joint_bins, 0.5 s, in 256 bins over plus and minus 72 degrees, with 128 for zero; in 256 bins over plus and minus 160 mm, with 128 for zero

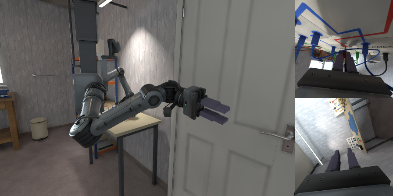R joints -29 69 62 100 -25 -70 1, 382 -847 1232, 31 -94 -16, 18 22 -96, 25. L joints -58 138 4 113 -72 31 -67, 186 493 872, -76 22 -61, -27 -96 0, 11. Torso joints 354. Base. Camera 61 -1154 1355, 31 93 -20, 95 -31 2

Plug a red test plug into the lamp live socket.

128 128 128 128 128 128 128 69 128 129 129 127 128 129 128 0 128 128 128 128
